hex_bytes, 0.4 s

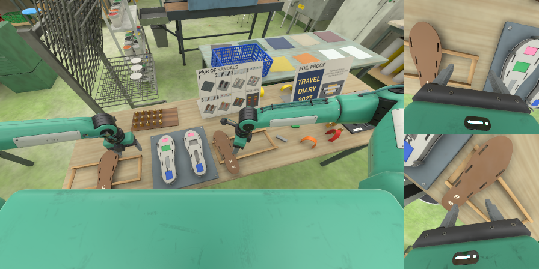R 173 603 325, -1 100 -1, 30 1 95, 66. L -358 606 298, 0 100 0, 97 0 23, 86. Base. Head 0 57. Camera 1507, 0 84 55, 100 0 0

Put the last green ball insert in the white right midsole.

469B977FB7F980EB81664800800800800800800375800800800800800
